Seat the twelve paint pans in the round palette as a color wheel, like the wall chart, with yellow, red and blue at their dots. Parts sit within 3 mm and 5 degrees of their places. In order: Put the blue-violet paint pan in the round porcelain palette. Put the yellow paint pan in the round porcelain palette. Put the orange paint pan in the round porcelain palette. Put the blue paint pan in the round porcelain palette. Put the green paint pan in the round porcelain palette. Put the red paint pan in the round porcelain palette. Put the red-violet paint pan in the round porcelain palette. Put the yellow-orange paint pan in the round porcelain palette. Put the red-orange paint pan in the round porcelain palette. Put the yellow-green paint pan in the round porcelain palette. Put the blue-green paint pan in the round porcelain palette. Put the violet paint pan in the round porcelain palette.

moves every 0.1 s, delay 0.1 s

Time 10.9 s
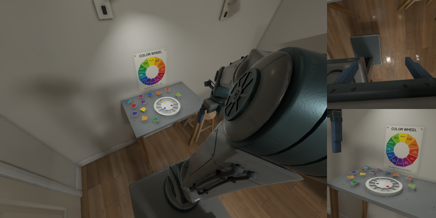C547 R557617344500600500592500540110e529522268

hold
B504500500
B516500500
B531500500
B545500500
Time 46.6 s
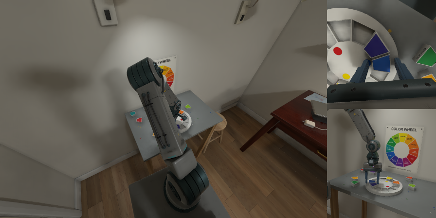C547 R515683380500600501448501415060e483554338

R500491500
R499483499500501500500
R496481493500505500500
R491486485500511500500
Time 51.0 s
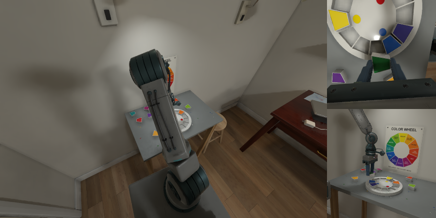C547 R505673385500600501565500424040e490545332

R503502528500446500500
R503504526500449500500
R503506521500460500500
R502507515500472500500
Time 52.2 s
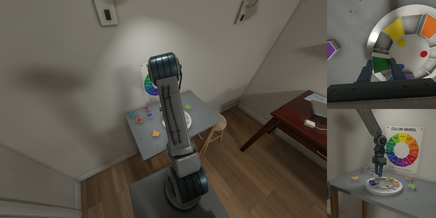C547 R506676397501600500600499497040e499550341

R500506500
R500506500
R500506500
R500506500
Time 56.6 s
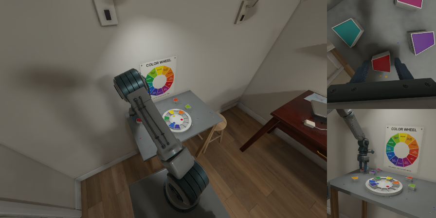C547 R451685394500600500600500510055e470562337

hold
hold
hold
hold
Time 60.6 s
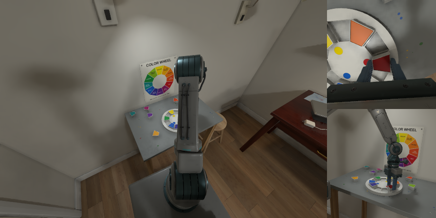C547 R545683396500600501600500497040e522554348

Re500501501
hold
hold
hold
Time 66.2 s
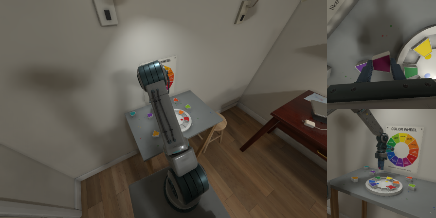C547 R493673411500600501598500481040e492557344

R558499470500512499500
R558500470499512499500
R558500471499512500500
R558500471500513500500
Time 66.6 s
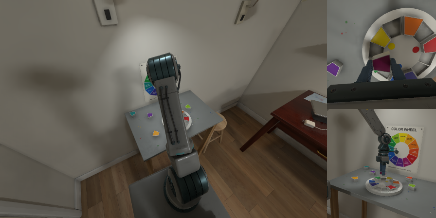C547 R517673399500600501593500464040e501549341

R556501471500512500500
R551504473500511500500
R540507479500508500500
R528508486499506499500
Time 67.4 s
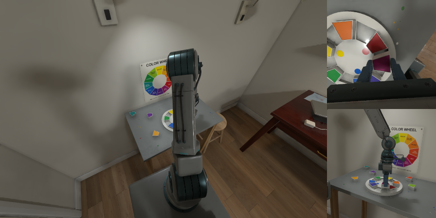C547 R542676386500600501585500447040e515547341

hold
R500502500
R500504500
R500506500
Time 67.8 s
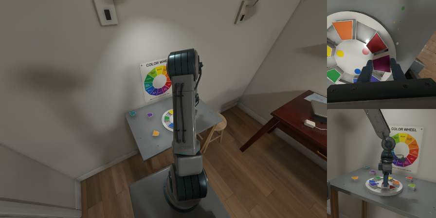C547 R542676386500600501585500447040e515547341

R500506500
R500506500
R500506500
R500506500
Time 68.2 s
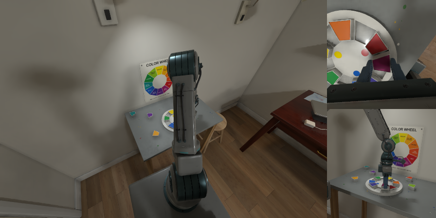C547 R542679386500600501585500448040e516549343

R500506500
R500505500
R500505500
R500505500
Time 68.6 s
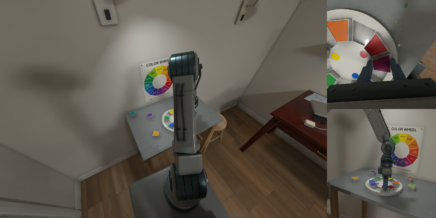C547 R542681386500600501585500447040e516550344

R500504500
R500503500500500500520
hold
hold
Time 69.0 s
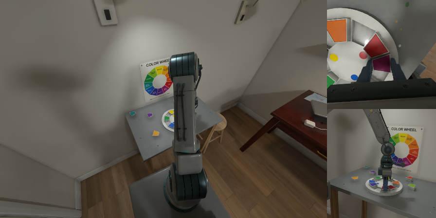C547 R542683386500600501585500447060e517551345

hold
hold
hold
R500491500
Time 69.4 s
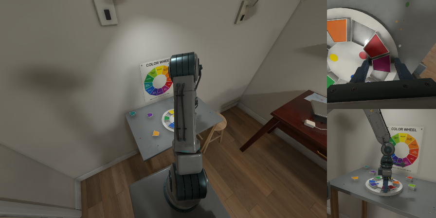C547 R542683386500600501585500447060e517551345

R499483499
R491482496500498500500
R479486492500496500500
R465491486500494500500
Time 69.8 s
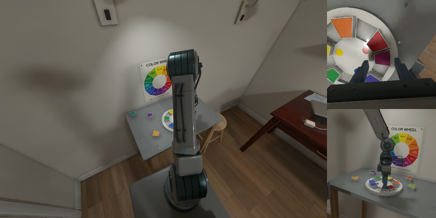C547 R538676385500600501586500450060e513546340

R453494481500492500500
R445497477500491500500
R442499477500490500500
R442500476500489500500
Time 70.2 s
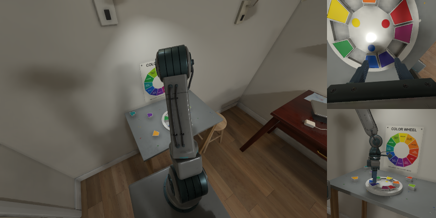C547 R516675376500600501592500461060e504541332

R442500476500489500500
R444501477499490500500
R448503479499491500500
R459507483500493500500
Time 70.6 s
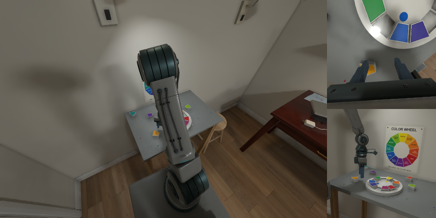C547 R493675367500600500597500475060e492540325

R472508488500495500500
R486505494
R495502498500499501500
hold
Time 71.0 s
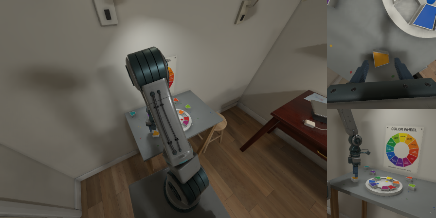C547 R485678364500600501598500479060e488541324

hold
R500506501
R501513501
R501517500
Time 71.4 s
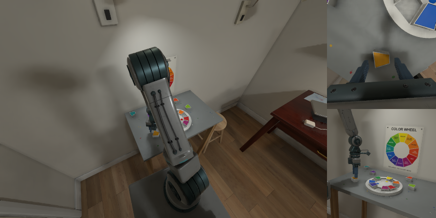C547 R486680364500600501598500479060e488542326

R500515500
R500510500
hold
R500501500
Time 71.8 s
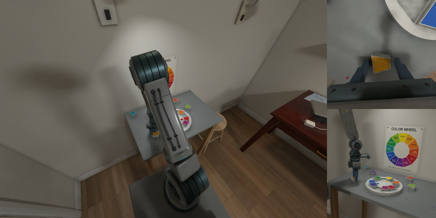C547 R486685364500600501598500479060e488545330

hold
R500500499500500500473
hold
R500500500
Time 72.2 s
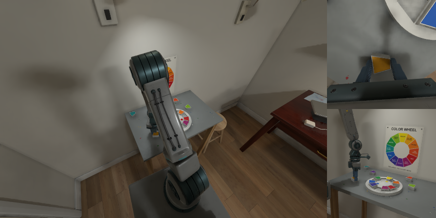C547 R486685364500600501598501479040e488545330

hold
hold
hold
R500491500500500500504
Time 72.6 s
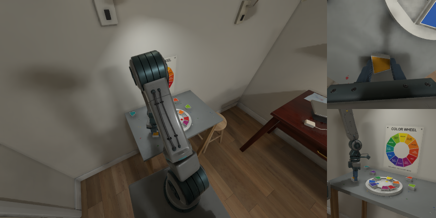C547 R486685364500600501598500479040e488545330

R501482501500501500500
R507475509500507500500
R515474519500514500500
R525479533500524500500
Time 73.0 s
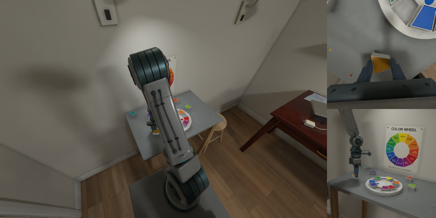C547 R488676368500600501595501470040e489540324

R533487543500533500500e499508512
R539494551499539500500e497517524
R541498555500541500500e499523530
R543500555501542500500e502526533
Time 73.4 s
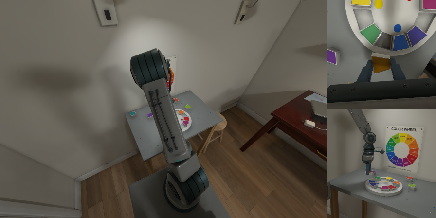C547 R504672387500600500567500426040e489546333

R543501554501542500500e503529534
R541503553501540500500e505532534
R538505549500537500500
R530507538500529500500
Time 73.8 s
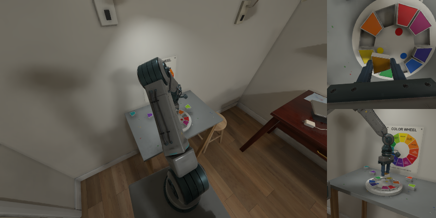C547 R520673409500600500516500401040e491559347

R520508526501520500500
R510506513501511499500
hold
hold
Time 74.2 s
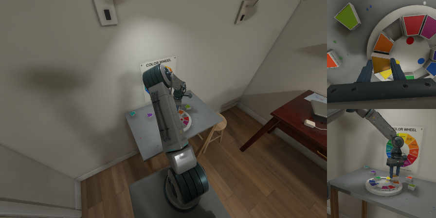C547 R526676416501600500497500400040e492566352

hold
R500500500
R500502500
R499504500
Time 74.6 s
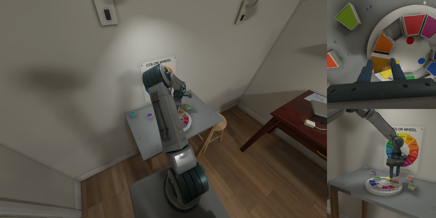C547 R526676416501600501497501400040e492566352

R499506500
R499506500
R500506500
R500505500
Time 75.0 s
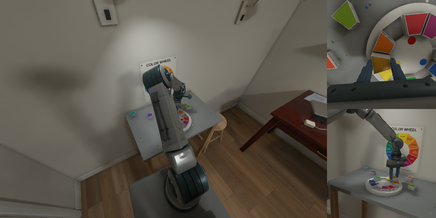C547 R526678416501600501497501400040e492567353

R500505500
R500506500
R501506500
R501506500
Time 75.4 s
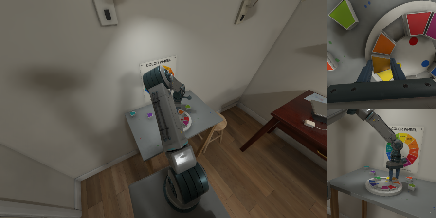C547 R526681416501600500497501400040e493569354

R500505500
R500504500
R500502500500499500520
R500501500
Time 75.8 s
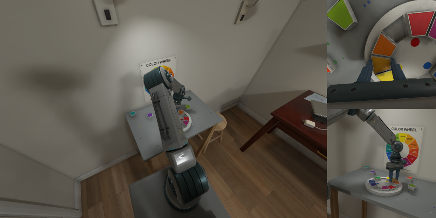C547 R526682416501600501497501400042e493570355

hold
hold
hold
hold
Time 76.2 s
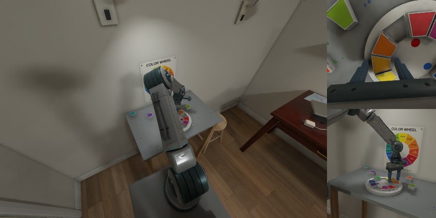C547 R526683416501600501498501400060e493570355

R500491500
R500483502
R500481511500498500500
R501485524500495500500
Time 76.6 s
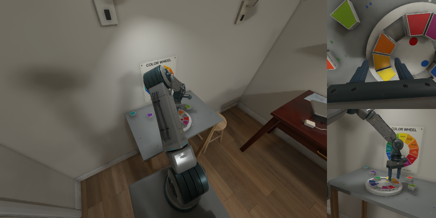C547 R526677418501600501499501400060e493568354

R502491542500491500500
R502495556500489500500
R502500561500488500500
R502503560500488501500
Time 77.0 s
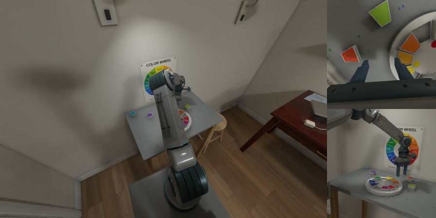C547 R526674438501600500513500401060e499580362

R502506549500490501500
R502509537501492500500
R500507520501495500500
R499503508
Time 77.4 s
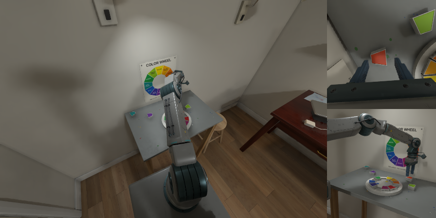C547 R527677453501600500525500403060e510599369

hold
hold
R500507500
R500513500
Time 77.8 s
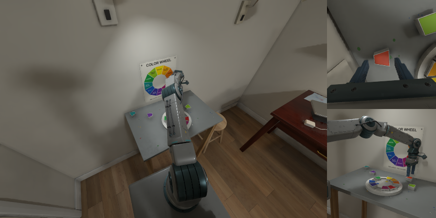C547 R527678454501600500525500403060e510600370

R500517500
R500514500
R500510500
R501505500
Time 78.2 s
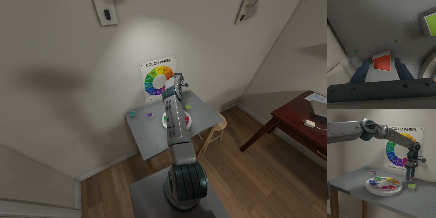C547 R527684454501600500525500403060e511603370

hold
R500500500
R500500500500500500473
hold
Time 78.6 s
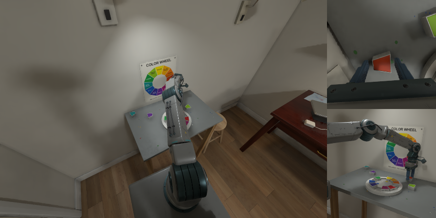C547 R527684454501600500525500403042e511604370

hold
hold
hold
hold
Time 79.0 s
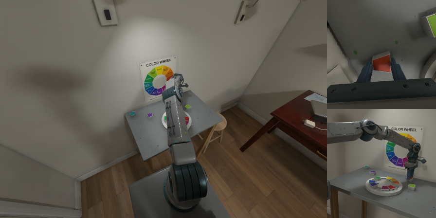C547 R527684454501600500525500403040e511604370

R500491499500500500504
R500482498500498500500
R502475492500491500500
R505475483500481500500
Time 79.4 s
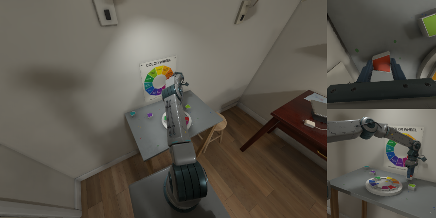C547 R527679453501600500530500405040e510598369

R509480470500468500500e487451484
R512486459500457500500
R515493452499450500500
R516497449499447499500
